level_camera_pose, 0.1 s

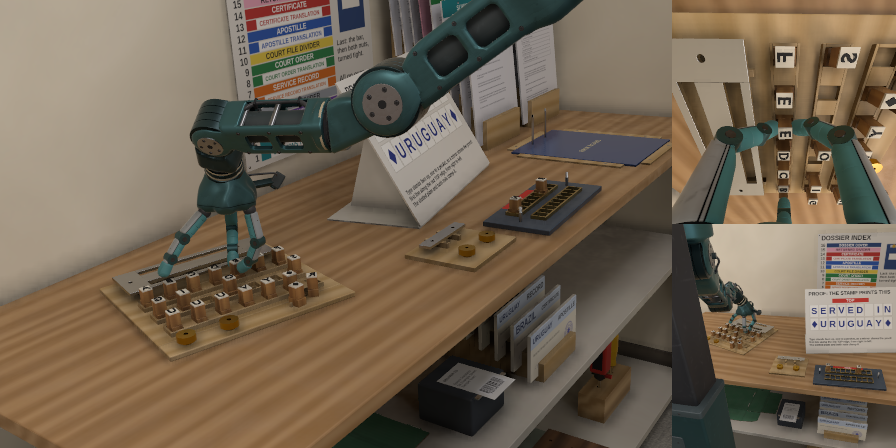R -205 480 1194, -5 100 -3, 7 -3 -100, 80, tips 0 -15 152, 15 9 151, -98 57 135. Base. Camera 519, -3 34 94, 100 8 0
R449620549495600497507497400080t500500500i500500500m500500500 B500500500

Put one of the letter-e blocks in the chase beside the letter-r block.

R449615549495600497505497400065t500507497i493496497m499500499
